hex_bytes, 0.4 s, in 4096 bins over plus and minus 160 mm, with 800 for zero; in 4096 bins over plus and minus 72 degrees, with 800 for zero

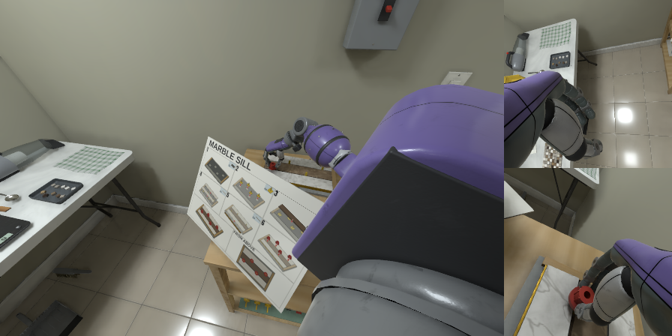R 95 493 588, 2 100 0, -89 1 45, 19, tips 15 30 124, 23 64 125, 6 64 125, -10 40 66. L -563 46 23, 14 91 -40, 30 -42 -85, 30, tips 15 -24 125, 23 -69 125, 6 -69 125, -10 -40 66. Base. Head -49 41. Camera 549, 0 66 75, 100 0 0

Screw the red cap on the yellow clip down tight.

8028017FE7FD804CC2FAC8088457EC7FB7BD7F47F27B47ED8008017E3800800800800800800B0D800800800800800800800800800800800800800800800800800
